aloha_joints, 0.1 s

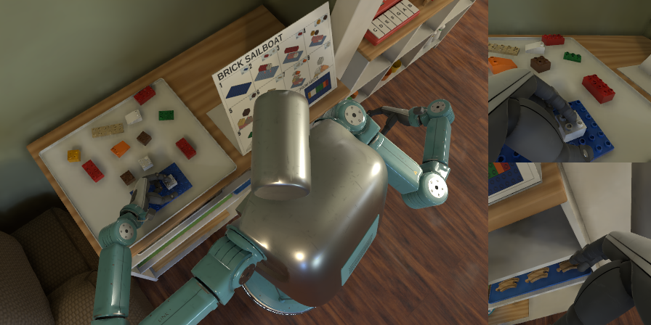R joints -53 -2 83 113 120 -92 -5, 77 -421 738, 26 79 -55, 76 -52 -40, 96, tips 15 -12 123, 21 106 124, 4 106 125. L joints 0 96 12 134 128 -32 17, 430 179 822, -35 -70 -63, -92 38 9, 21, tips 15 -21 124, 17 -71 125, 6 -44 73. Torso joints 78. Base. Camera 118 315 1823, 18 -31 -93, -78 -63 6
[0.008, 1.677, 0.208, 2.335, 2.241, -0.560, 0.305, 0.22, 0.015, -0.021, 0.124, 0.017, -0.071, 0.125, 0.006, -0.044, 0.073, -0.926, -0.038, 1.447, 1.968, 2.103, -1.612, -0.083, 1.00, 0.015, -0.012, 0.123, 0.021, 0.106, 0.124, 0.004, 0.106, 0.125, 0.078, 0.000, 0.000, 0.000]

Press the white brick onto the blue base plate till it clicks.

[-0.034, 1.689, 0.204, 2.330, 2.243, -0.540, 0.277, 0.23, 0.015, -0.021, 0.124, 0.015, -0.073, 0.125, 0.006, -0.044, 0.074, -0.927, -0.039, 1.448, 1.973, 2.104, -1.610, -0.080, 1.00, 0.015, -0.012, 0.123, 0.021, 0.106, 0.124, 0.004, 0.106, 0.125, 0.077, 0.000, 0.000, 0.000]
